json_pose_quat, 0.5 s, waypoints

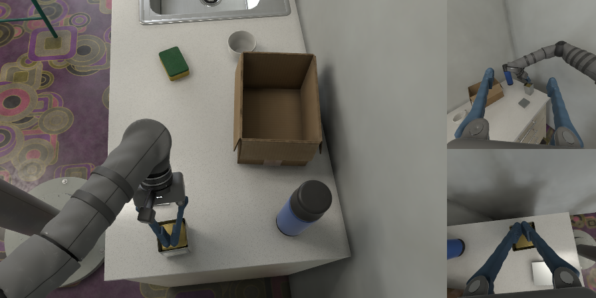R 522 -479 139, -18 -55 -82, -95 32 -1, 0. L 358 -61 446, 42 -91 -7, -87 -38 -32, 124. Camera 565 -630 941, 18 33 -93, 89 -45 1
{"right": {"position": [0.522, -0.479, 0.139], "rotation": [0.241, 0.553, -0.777, 0.180], "gripper": 0.000}, "left": {"position": [0.358, -0.061, 0.446], "rotation": [0.270, 0.543, -0.489, 0.626], "gripper": 0.124}}

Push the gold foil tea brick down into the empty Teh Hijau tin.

{"right": {"position": [0.524, -0.471, 0.133]}}
